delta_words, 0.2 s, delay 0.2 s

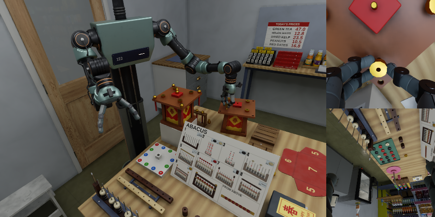R -205 398 576, 28 83 -49, 87 0 50, 126, tips 0 -75 146, 12 74 147, -12 74 147. L 352 583 964, 0 100 1, 26 1 -96, 15, tips 0 15 145, 12 -17 146, -12 -16 146. Base. Camera 795, -4 52 86, 100 8 0

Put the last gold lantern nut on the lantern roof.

R right 0i500500500m500500500 L down 10 tipright 1 close 15t500491496i500508497m500508497 B500500500
